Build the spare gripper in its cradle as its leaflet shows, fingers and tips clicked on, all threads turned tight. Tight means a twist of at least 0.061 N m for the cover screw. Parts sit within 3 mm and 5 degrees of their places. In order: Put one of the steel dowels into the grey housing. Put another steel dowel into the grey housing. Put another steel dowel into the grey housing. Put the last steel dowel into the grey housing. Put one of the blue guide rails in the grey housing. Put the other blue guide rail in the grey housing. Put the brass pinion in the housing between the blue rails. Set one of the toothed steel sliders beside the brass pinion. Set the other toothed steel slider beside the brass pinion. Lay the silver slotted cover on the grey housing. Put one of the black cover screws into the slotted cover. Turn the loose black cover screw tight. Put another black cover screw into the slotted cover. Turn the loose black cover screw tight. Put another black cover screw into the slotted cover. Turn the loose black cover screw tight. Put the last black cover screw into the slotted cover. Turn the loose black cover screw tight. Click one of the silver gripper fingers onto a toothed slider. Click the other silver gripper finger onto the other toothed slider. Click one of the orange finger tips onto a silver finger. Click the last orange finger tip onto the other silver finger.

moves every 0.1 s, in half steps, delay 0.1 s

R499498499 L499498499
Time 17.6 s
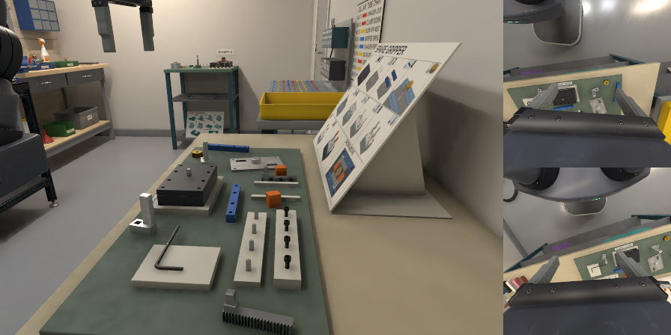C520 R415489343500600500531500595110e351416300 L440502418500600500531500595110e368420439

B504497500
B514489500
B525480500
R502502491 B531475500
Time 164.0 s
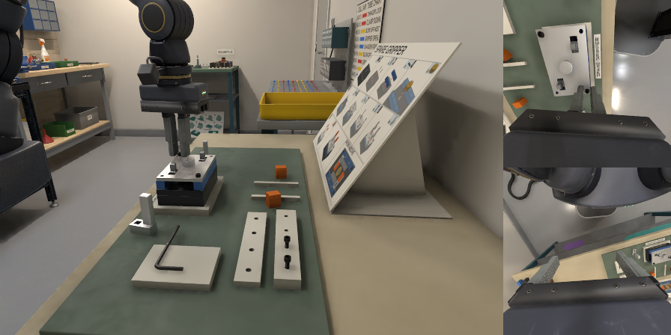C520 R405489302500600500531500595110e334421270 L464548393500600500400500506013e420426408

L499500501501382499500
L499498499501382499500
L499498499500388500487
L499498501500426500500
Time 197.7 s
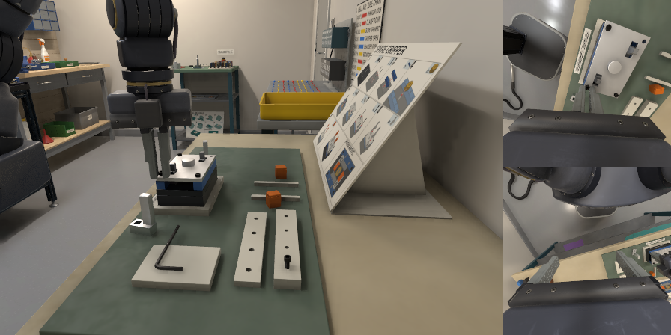C520 R405489302500600500531500595110e334421270 L462548367500600500600500502007e431434413

L492498503500622500500
L493498505500622500500
L493498507500622500500
L496498507500624500500e508520534
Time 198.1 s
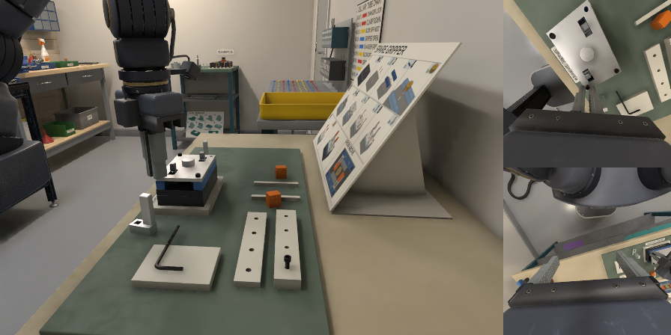C520 R405489302500600500531500595110e334421270 L461548367500600500566500425007e432437418

L496498507500622500500e509522535
L499498507499618499510
L499498504499574499505
L499498501500528500500
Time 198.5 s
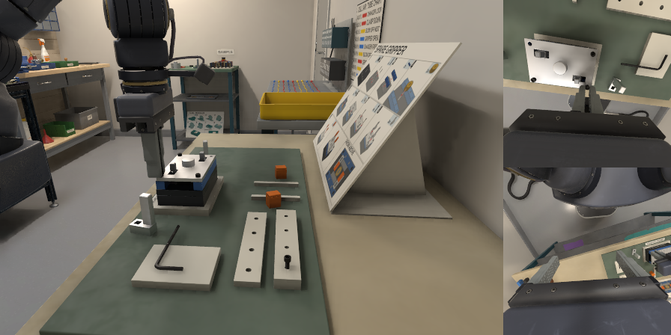C520 R405489302500600500531500595110e334421270 L460548369500600500486500401011e434441425

hold
hold
hold
hold
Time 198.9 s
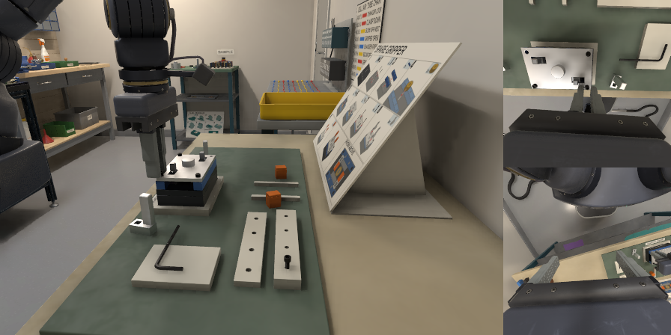C520 R405489302500600500531500595110e334421270 L460548369500600500484500401012e434441425

hold
L499498499500452500500
L500498494500404500500
L499498492501380499500
L501498493501378499500
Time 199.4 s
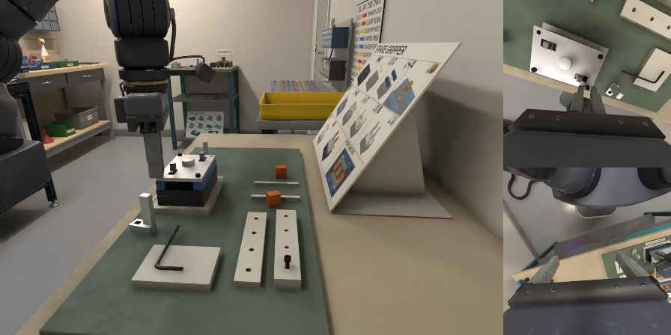C520 R405489302500600500531500595110e334421270 L460548368500600500526500403012e433440423

L502498494500374500500
L504498496499376499500
L504500498500378500500
L504500498500378500500
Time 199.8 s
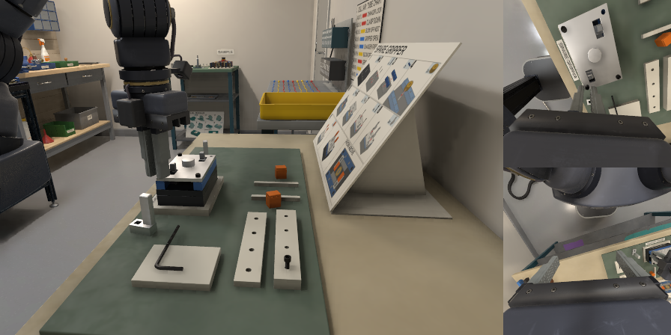C520 R405489302500600500531500595110e334421270 L461548367500600500591500458012e432436417

L506498500500374500500
L504498501500384500488e495490482
L503498503500426500500
L501498501500468500500
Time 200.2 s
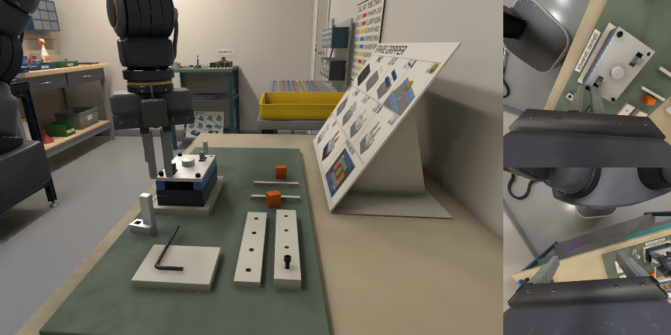C520 R405489302500600500531500595110e334421270 L463548367500600500591500542012e430433411

hold
hold
hold
L497500500500510500500
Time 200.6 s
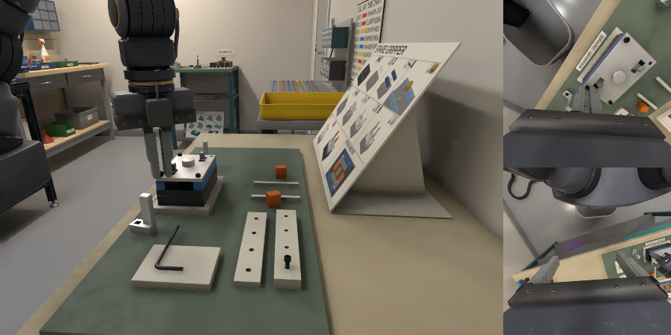C520 R405489302500600500531500595110e334421270 L463548367500600500590500544007e430433411

L496500499500550500500
L493500499500594500500
L492500501500618500500
L490500502500624500500
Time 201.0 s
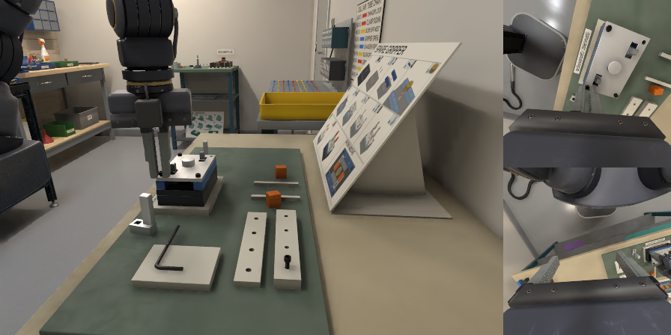C520 R405489302500600500531500595110e334421270 L462548367500600500600500502007e431434413

L492500503500624500500
L492500503500622500500
L493500505500624500500
L495500506500624500500
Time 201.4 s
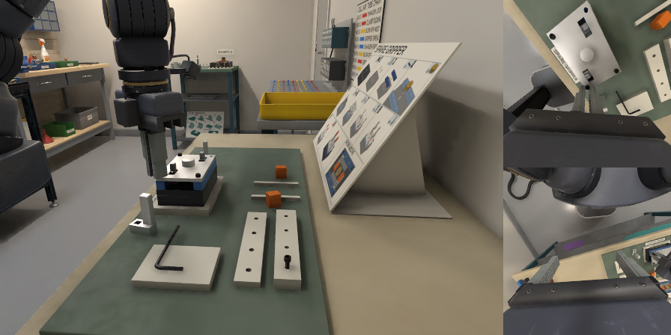C520 R405489302500600500531500595110e334421270 L461548367500600501567500425007e432437418

L496500507500626500500e509522535
L496500507499616501510
L498500506499574501505
L499500501500530500500
